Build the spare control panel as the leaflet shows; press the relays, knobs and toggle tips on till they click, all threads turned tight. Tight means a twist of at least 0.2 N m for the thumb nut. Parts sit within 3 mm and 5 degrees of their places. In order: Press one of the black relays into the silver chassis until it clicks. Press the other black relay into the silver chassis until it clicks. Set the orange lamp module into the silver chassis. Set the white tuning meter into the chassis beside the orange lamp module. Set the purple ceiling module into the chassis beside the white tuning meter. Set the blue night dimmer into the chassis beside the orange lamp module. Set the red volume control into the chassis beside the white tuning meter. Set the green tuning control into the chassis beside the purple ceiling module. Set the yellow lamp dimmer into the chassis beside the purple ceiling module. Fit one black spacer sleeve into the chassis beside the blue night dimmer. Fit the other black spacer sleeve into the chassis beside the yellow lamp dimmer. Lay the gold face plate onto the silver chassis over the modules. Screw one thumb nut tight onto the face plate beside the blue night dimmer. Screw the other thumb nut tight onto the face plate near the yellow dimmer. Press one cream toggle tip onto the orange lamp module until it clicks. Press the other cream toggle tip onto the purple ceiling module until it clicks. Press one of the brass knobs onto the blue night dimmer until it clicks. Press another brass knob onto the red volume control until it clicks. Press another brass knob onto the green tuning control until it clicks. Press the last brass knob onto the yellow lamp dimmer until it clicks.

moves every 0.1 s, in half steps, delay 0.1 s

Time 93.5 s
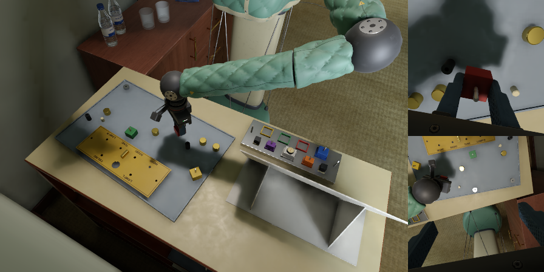C555 R446579412500600500415500553110e385541522 L481692388500600500451500587033e600590375

L543468496
L555474498500496500500e544486501
L567480496500492500500
L578486496500490500500
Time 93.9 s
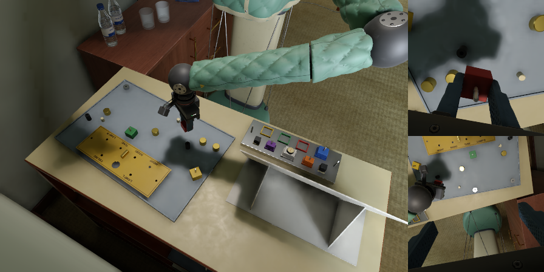C555 R446579412500600500415500553110e385540522 L491686387500600500449500586033e611585376

L590494495500488500500
L600496493500484500500e585504513
L606498492500482498500e593498516
L610498492500482498500e598500521
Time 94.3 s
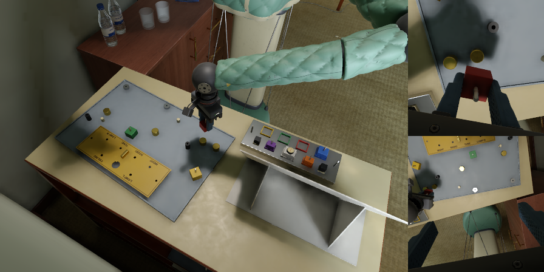C555 R446579412500600500415500553110e385541522 L510685386500600500441500580033e632585379

L610494492500482500500e599502527
L610500496500482500500e598508531
Re504512486 L610496492500480498500
L606496494500482498500e589504538
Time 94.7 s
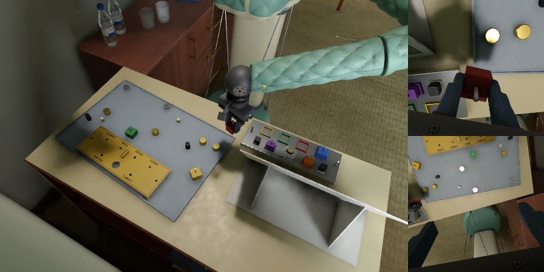C555 R446579412500600500415500553110e385539522 L533685383499600500430500572033e655585386

L610500494500482498500
L606492492500482500500
L608500494500480500500
L608498494500482498500
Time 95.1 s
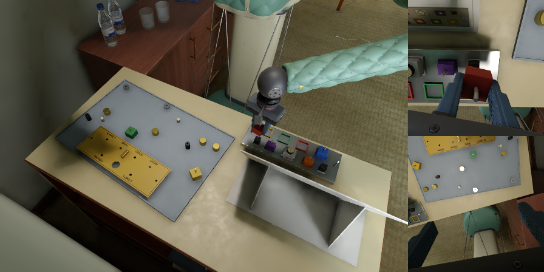C555 R446579412500600500415500553110e385540522 L557685381500600500421500562033e678587398

L606496494500482498500
L600496493500484500500
L592500496500486500500
L579506498500490498500
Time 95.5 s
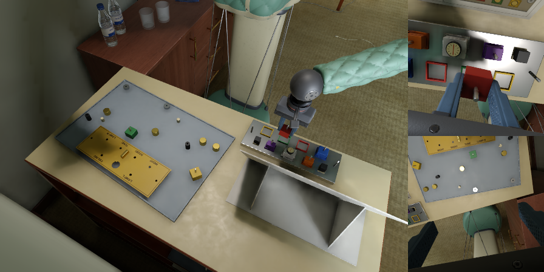C555 R447579412500600500415500553110e385540522 L576685380500600500415500552033e693589409

L563512497500494498500
L553520498500496500500
L538528500
L528534500498498500500
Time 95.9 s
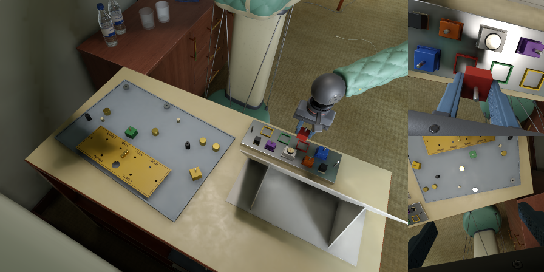C555 R446579412500600500415500553110e385540522 L591688379500600501412500548033e703591420

L516540500
L508546501
L502538502
L500524502
